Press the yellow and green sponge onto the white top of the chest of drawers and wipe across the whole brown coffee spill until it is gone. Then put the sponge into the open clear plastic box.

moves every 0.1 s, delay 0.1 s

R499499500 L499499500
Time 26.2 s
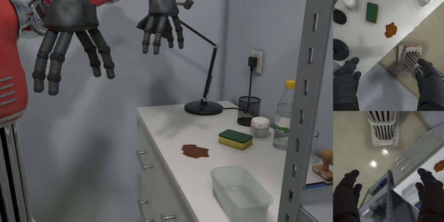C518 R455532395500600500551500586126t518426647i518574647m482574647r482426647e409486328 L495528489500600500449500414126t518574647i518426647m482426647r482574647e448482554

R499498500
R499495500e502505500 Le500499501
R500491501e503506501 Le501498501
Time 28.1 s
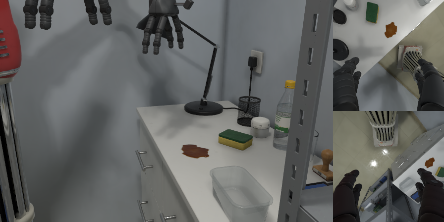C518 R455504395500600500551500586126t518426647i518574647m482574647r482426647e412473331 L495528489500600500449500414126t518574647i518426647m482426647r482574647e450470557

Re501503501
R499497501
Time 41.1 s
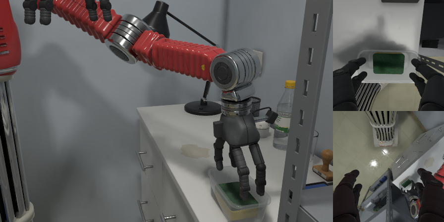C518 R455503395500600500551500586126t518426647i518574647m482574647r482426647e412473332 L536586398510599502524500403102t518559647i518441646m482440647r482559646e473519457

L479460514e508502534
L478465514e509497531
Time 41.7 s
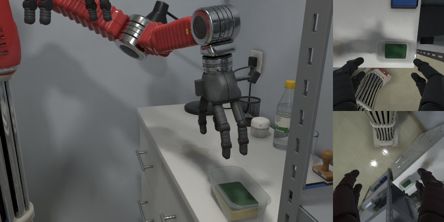C518 R455503395500600500551500586126t518426647i518574647m482574647r482426647e412473332 L526566404511599502524500403111t518564647i518436646m482436646r482564646e477519472

hold
hold
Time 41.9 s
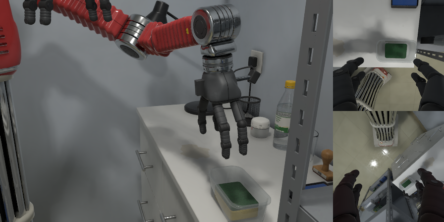C518 R455503395500600500551500586126t518426647i518574647m482574647r482426647e412473332 L526566404510599502524500403111t518564647i518436646m482436646r482564646e477519472

hold
hold
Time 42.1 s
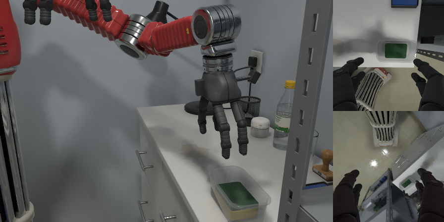C518 R455503395500600500551500586126t518426647i518574647m482574647r482426647e412473332 L526566404510599502524500403111t518564647i518436646m482436646r482564646e477519472

hold
hold
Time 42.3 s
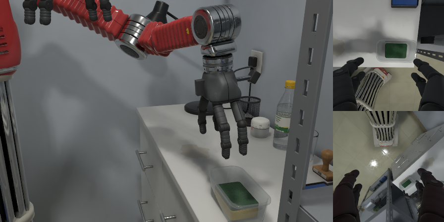C518 R455503395500600500551500586126t518426647i518574647m482574647r482426647e412473332 L526566404510599502524500403111t518564647i518436646m482436646r482564646e477519472

hold
hold
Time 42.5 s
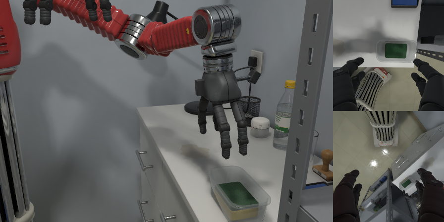C518 R455503395500600500551500586126t518426647i518574647m482574647r482426647e412473332 L526566404510599502524500403111t518564647i518436646m482436646r482564646e477519472

hold
hold
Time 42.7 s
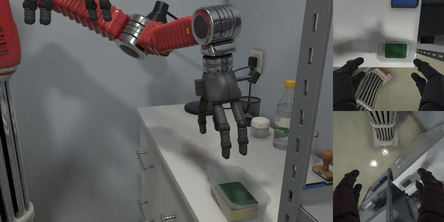C518 R455503395500600500551500586126t518426647i518574647m482574647r482426647e412473332 L526566404510599502524500403111t518564647i518436646m482436646r482564646e477519472

hold
hold
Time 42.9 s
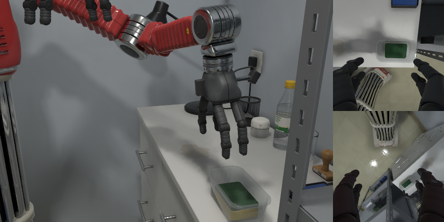C518 R455503395500600500551500586126t518426647i518574647m482574647r482426647e412473332 L526566404510599502524500403111t518564647i518436646m482436646r482564646e477519472

hold
hold
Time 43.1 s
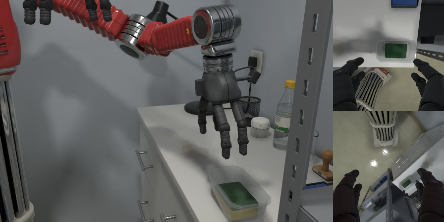C518 R455503395500600500551500586126t518426647i518574647m482574647r482426647e412473332 L526566404510599502524500403111t518564647i518436646m482436646r482564646e477519472

done
